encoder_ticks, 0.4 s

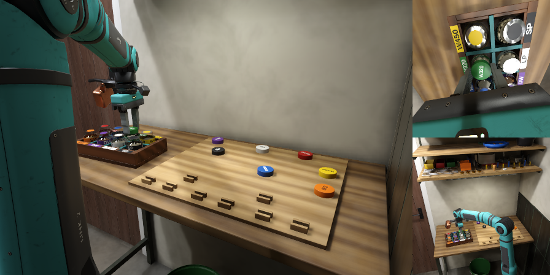R joints -32 3 102 0 75 -63, 588 332 84, 0 0 -100, -100 -10 0, 41. Camera -64 -295 331, 84 44 -31, 46 -89 -2
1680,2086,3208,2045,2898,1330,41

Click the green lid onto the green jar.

1681,2086,3211,2050,2893,1327,55
